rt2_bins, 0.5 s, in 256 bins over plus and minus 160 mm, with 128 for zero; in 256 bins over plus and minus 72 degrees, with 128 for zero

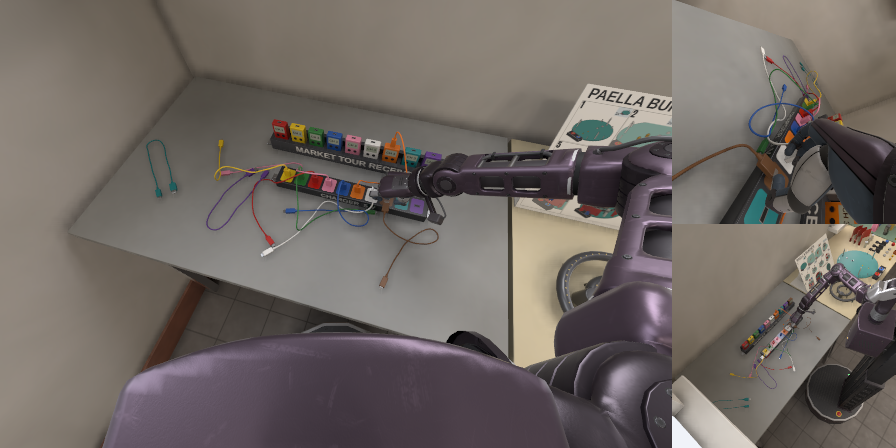R 473 -133 854, 22 -4 -98, 24 97 1, 16, tips 14 19 90, 14 59 91, 5 36 62, -8 34 55, -18 33 50. Base. Head 0 63. Camera 114 -3 1432, 45 0 -89, 0 -100 0

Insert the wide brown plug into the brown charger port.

0 126 129 111 128 124 128 206 128 128 128 128 128 128 128 128 128 128 128 128 128 128 128 128 128 128 128 128
